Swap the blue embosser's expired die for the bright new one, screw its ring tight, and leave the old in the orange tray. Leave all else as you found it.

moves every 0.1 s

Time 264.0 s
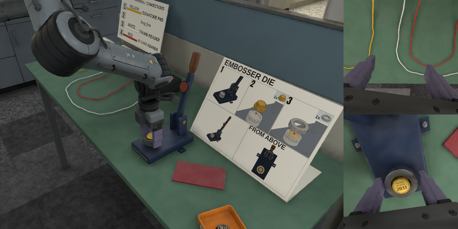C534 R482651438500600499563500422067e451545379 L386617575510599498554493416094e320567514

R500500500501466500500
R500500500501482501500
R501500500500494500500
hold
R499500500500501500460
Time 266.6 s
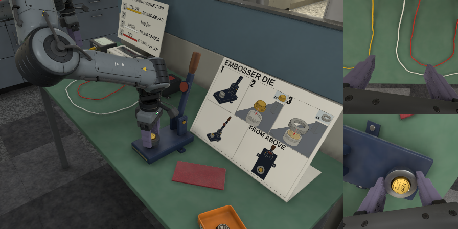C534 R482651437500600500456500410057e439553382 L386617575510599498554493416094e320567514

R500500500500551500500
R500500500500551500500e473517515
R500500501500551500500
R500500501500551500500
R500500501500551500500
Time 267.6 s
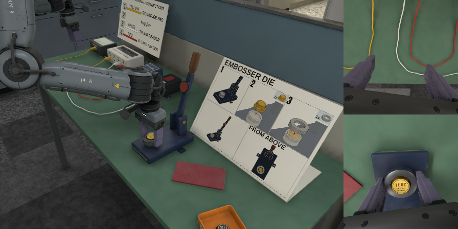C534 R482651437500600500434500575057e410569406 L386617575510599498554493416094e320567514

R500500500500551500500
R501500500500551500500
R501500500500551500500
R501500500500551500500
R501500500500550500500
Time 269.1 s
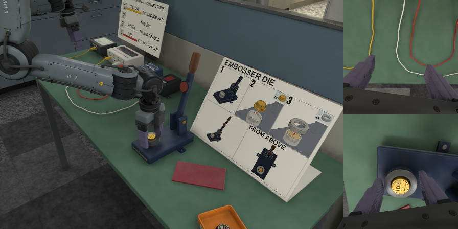C534 R482651438500600500555500584067e397571425 L386617575510599498554493416094e320567514

R500499500500461500500
R500500500500453500500
R500501500500449500500
R500500500500449500500e516498476
R500500500501449500500
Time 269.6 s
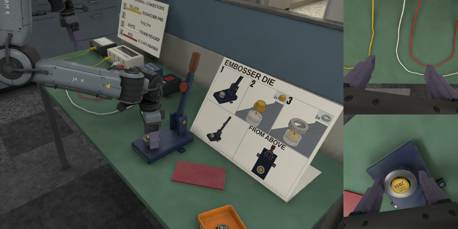C534 R482651438500600499462501592067e403571414 L386617575510599498554493416094e320567514

R500500500501449500500
R500500500500449500500
R500500500500450500500
R500500500500450501500
R500500500500449501500
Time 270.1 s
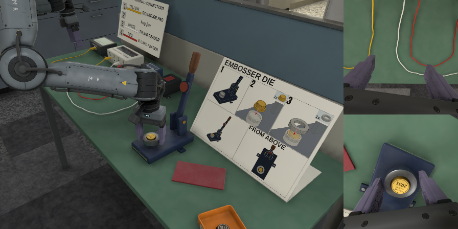C534 R482651438500600499402500519067e416566398 L386617575510599498554493416094e320567514

R501500500500449500500
R500500500501450500500
R500500500501449501500e527485480
R500500501500449500500
R500500501500449500500
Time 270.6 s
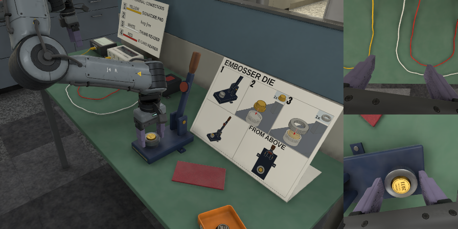C534 R482651438500600500430500429067e432558385 L386617575510599498554493416094e320567514

R500499500500449500500
R501499499500449500500e523484490
R500500500500449501500
R500500501500449501500
R501500500501449500500
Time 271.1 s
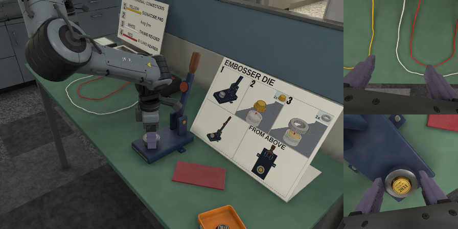C534 R482651438500600500520500402067e446549380 L386617575510599498554493416094e320567514

R500500499501449500500e517487495
R499500499500451500500
R499500501500457500500
R501499501500466500500
R500500500500481500500
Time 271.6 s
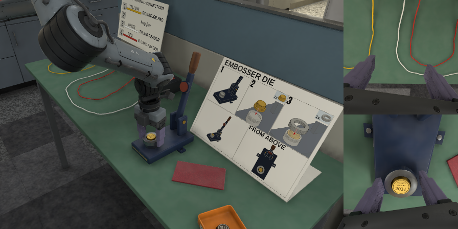C534 R482651438500600500583500445067e454543379 L386617575510599498554493416094e320567514

R500500500
hold
R500500500501501500460
R500500500500500500460
R500500500500500500460
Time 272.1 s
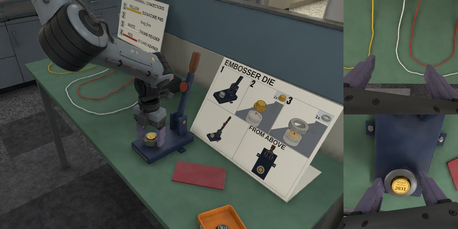C534 R482651438500600500585500447067e455542379 L386617575510599498554493416094e320567514

hold
hold
R500500499500500500460
R500500500500500500490
R500500500500500500490
R500500500500500500490
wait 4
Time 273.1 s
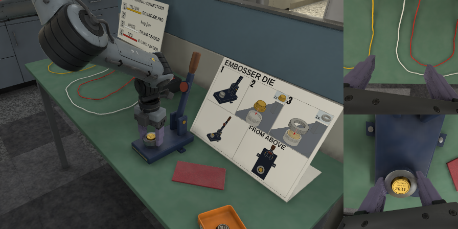C534 R482651438500600500584500446057e455542379 L386617575510599498554493416094e320567514

R500500500500514500500
R500500500500528500500
R500500500500540500500e485510501
R500500500500548500500
R500500500500550500500
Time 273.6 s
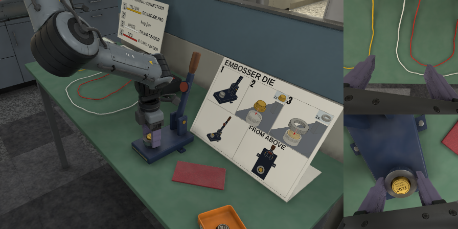C534 R482651438500600500542500409057e449546379 L386617575510599498554493416094e320567514

R499500500500551500500e479515504
R499500500500552500500
R500500500500551500500
R500500500500551500500e475516510
R500500500500551500500
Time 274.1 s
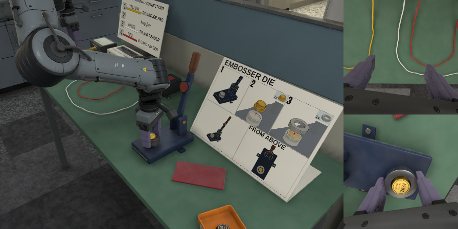C534 R482651437500600500456500410057e437554383 L386616575510599498554493416094e320567514

R500500501500551500500
R500500501500551500500
R500500501500552500500e471517520
R500500501500552500500
R500500501500551500500
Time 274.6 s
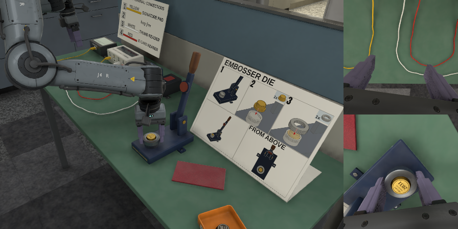C534 R482651437500600500400500497057e422563392 L386617575510599498554493416094e320567514

R500500501500551500500e471515528
R500500501500551500500
R500500501500551499500
R501500501500551499500
R501500501500551500500
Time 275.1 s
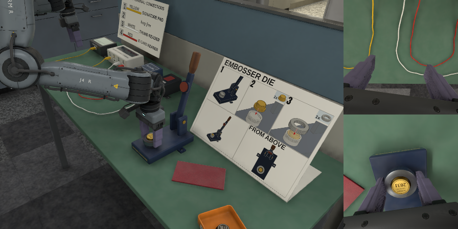C534 R482651437500600500434500575057e408570409 L386617575510599498554493416094e320567514

R501500500500551500500
R501500500500551500500
R501500500500552500500
R501500500500550500500
R501500500500543500500
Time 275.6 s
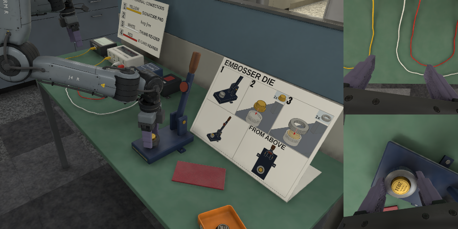C534 R482651438500600500535500594057e399571422 L386617575510599498554493416094e320567514

R500500500500533500510
R500500500500518500500
R500500500500506500500
hold
hold
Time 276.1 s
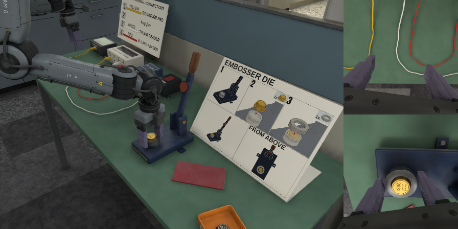C534 R482651437500600500563500578067e397571425 L386617575510599498554493416094e320567514

hold
R501500500500497500500
R501500500500486500500
R500499500500473500500
R500500500500461500500
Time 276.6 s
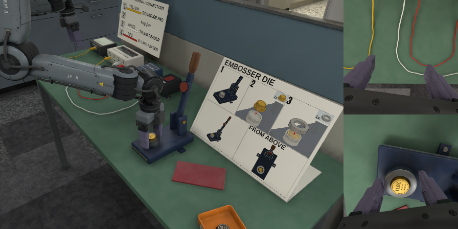C534 R482651438500600500544500590067e398571423 L386617575510599498554493416094e320567514

R500500500500453500500
R500500500500449500500e514499477
R500500500500449500500
R501500499501449500500
R500500500501449500500
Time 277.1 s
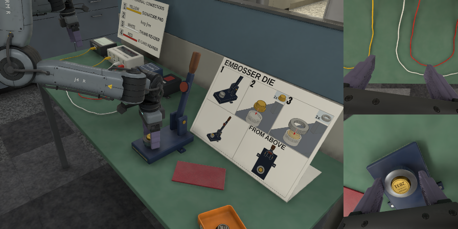C534 R482651437500600500453500588067e406570411 L386617575510599498554493416094e320567514

R500500501500449500500
R500500500500449501500
R500500499500450501500
R500500500500450500500
R500500500500449500500
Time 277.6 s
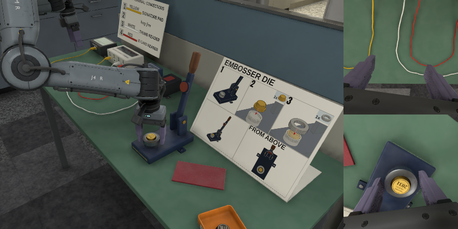C534 R482651438500600500400500510067e420564394 L386617575510599498554493416094e320567514

R500500500501449500500
R500500500501449501500e527484480
R500500500500449500500
R500500501500449500500
R500499500500449500500
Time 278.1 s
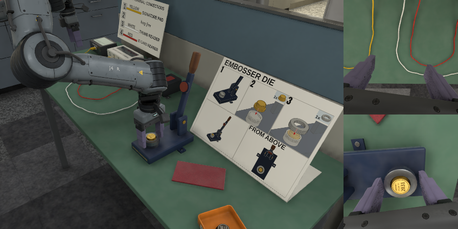C534 R482651438500600500437500422067e436555383 L386617575510599498554493416094e320567514

R501499500500450500500e523485491
R500500500500449501500
R500500501501449501500
R501500500501449500500e519486495
R500500500500449500500
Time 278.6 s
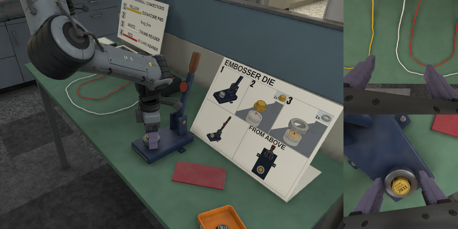C534 R482651437500600500530500404067e448547379 L386617575510599498554493416094e320567514

R499500500500450500500
R500499500500457500500
R500500500500467500500
R500500500501481500500
hold
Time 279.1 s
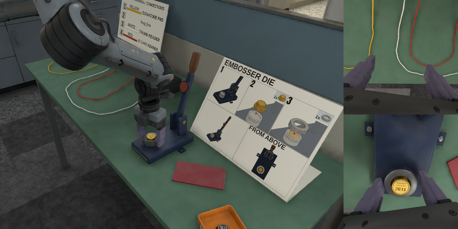C534 R482651438500600500584500446067e455542379 L386617575510599498554493416094e320567514

R500500500
R500500501500501500460
R500500500500500500460
R500500500500500500460
hold
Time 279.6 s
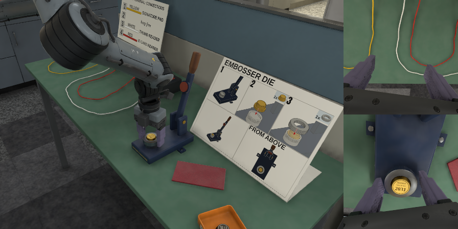C534 R482651438500600500585500447067e455542379 L386617575510599498554493416094e320567514

R500500500500500500460
R500500500500500500490
R500500500500500500490
R500500500500500500490
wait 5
R500500500500514500500e493506501
R500500500500529500500
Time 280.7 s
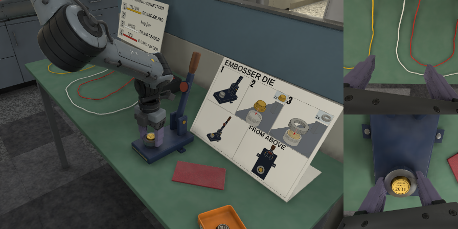C534 R482651437500600500576500434057e454542379 L386617575510599498554493416094e320567514

R500500500500540500500
R500500500500548500500
R500500500500552500500
R500500500500553500500e478515505
R500500500500552500500
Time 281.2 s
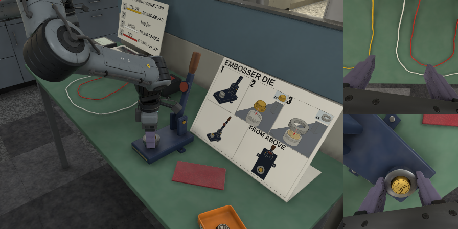C534 R482651438500600500492500400057e445549380 L386616575510599498554493416094e320567514

R500500500500552500500
R500500500500552500500e476517509
R500500500500553500500
R500500500500552500500
R500500500500552500500e472517518
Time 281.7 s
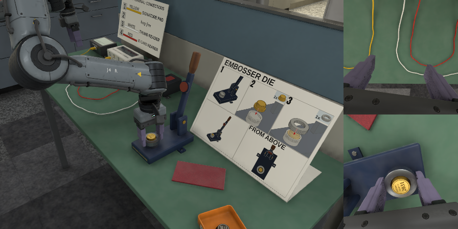C534 R482651438500600500412500452057e432558385 L386616575510599498554493416094e320567514

R500500500500552500500
R500500500500553500500
R500500500500552500500
R500500500500552500500e471516530
R500500500500552500500
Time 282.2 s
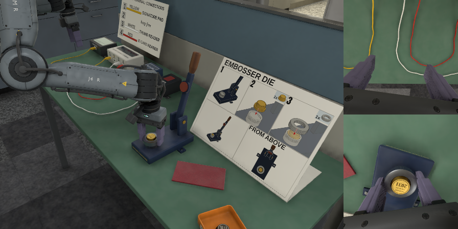C534 R482652438500600500413500549057e416567399 L386617575510599498554493416094e320567514

R500500500500552500500
R500500500500552500500
R500500500500552500500
R500500500500552500500
R500500500500550500500
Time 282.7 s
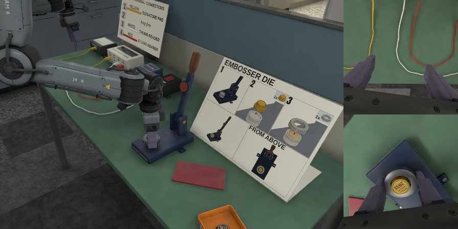C534 R482652438500600500494500600057e403571415 L386617575510599498554493416094e320567514

R500500500500540500500
R500500500500529500500
R500500500500524500500
R500500500500522500500
R500500500500522500500
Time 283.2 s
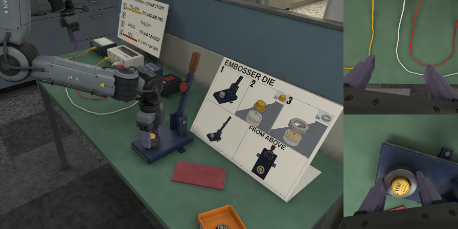C534 R482652437500600500545500589057e398571422 L386617575510599498554493416094e320567514

R500500500500522500500
R500500500500517500500
R500500500500512500500
R500500500500498500500
R500500499
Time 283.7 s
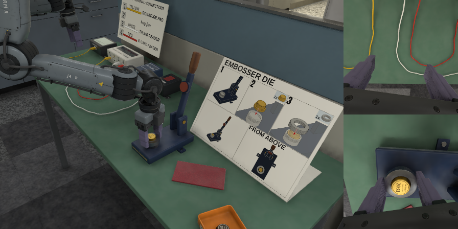C534 R482652438500600500559500581057e397571424 L386617575510599498554493416094e320567514

hold
hold
hold
R500500499500499500519
hold
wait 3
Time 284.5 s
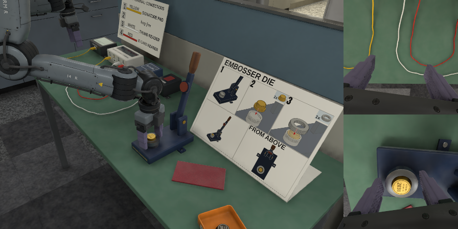C534 R482652437500600500559500581075e397571424 L386617575510599498554493416094e320567514

hold
R501498501
R500491501
R500483500500499500500
R498473500500497499500
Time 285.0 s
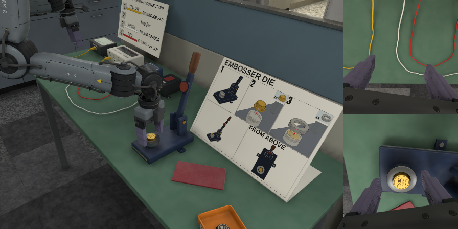C534 R482646437500600500557500582076e396571426 L386617575510599498554493416094e320567514

R498469499500496498500
R498481499
R500494500e503501500
Re507502496
R501499499500499500504
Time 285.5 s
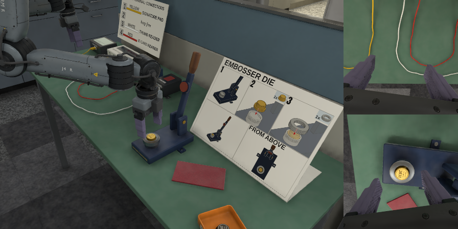C534 R482639437502600500555499584076e394571428 L386617575510599498554493416094e320567514

R494490498500492496500e494498495
R486476495500482491510e477493489
R480472488498476488500e466485468
R478477488497473487506e465473433
R475480487497475488500e470458410
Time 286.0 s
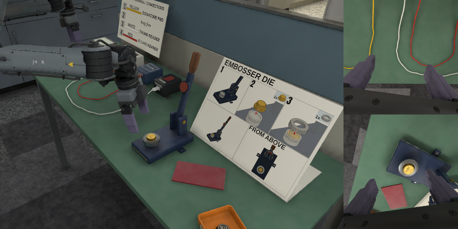C534 R473627433521598501519495598092e382564412 L386616575510599498554493416094e320567514

R470480487497479490500e476444410
R473484491498485493500
R480489495499492496500
R490494498
R496498498
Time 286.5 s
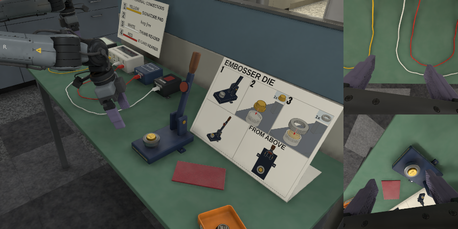C534 R462621429529596502500498600092e373543383 L386617575510599498554493416094e320567514

hold
hold
hold
hold
hold
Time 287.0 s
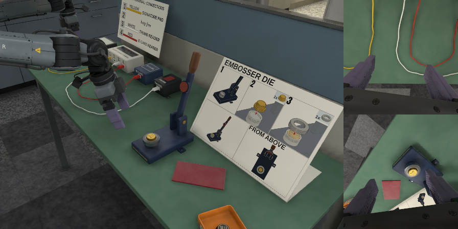C534 R462621428529596502500498600092e373543383 L386617575510599498554493416094e320567514

hold
hold
hold
hold
hold
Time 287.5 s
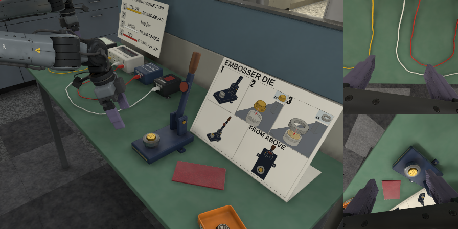C534 R462621428529596502500498600092e373543383 L386617575510599498554493416094e320567514

done
